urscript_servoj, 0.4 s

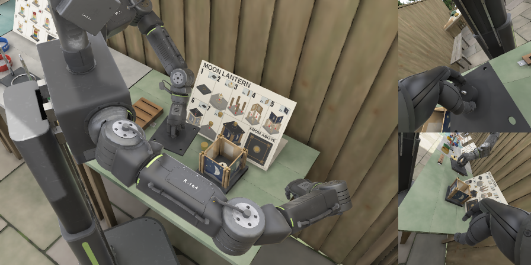R joints 69 61 -84 67 124 -74 -96, 503 -361 1055, 0 0 -100, -3 100 0, 18, tips 12 17 105, 13 61 105, 5 36 62, -8 33 55, -18 33 50. L joints 78 45 -120 114 106 -42 -76, 309 101 981, 1 0 -100, 60 80 1, 34, tips 12 -15 104, 20 -61 105, 5 -61 105, -8 -35 48, -18 -35 43. Torso joints 915. Base. Camera 18 -743 2020, 27 59 -76, 91 -41 1
servoj([1.2008, 1.0577, -1.4742, 1.1772, 2.1655, -1.2928, -1.6732]) # right
rq_move(196) # right
set_thumb([0.012, 0.017, 0.105]) # right
set_index([0.013, 0.061, 0.105]) # right
set_middle([0.005, 0.036, 0.062]) # right
set_ring([-0.008, 0.033, 0.055]) # right
set_little([-0.018, 0.033, 0.050]) # right
servoj([1.3698, 0.7783, -2.0876, 1.9892, 1.8491, -0.7322, -1.3230]) # left
rq_move(148) # left
set_thumb([0.012, -0.015, 0.104]) # left
set_index([0.020, -0.061, 0.105]) # left
set_middle([0.005, -0.061, 0.105]) # left
set_ring([-0.008, -0.035, 0.048]) # left
set_little([-0.018, -0.035, 0.043]) # left
set_torso([0.915])
set_base([0.000, 0.000, 0.0000])

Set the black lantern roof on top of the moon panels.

servoj([1.2007, 1.0589, -1.4740, 1.1787, 2.1657, -1.2924, -1.6730]) # right
rq_move(197) # right
set_thumb([0.013, 0.017, 0.105]) # right
servoj([1.3946, 0.4805, -1.9401, 1.7038, 2.0446, -0.9026, -1.3920]) # left
rq_move(194) # left
set_thumb([0.014, -0.029, 0.102]) # left
set_index([0.019, -0.054, 0.104]) # left
set_middle([0.006, -0.054, 0.103]) # left
set_ring([-0.008, -0.035, 0.047]) # left
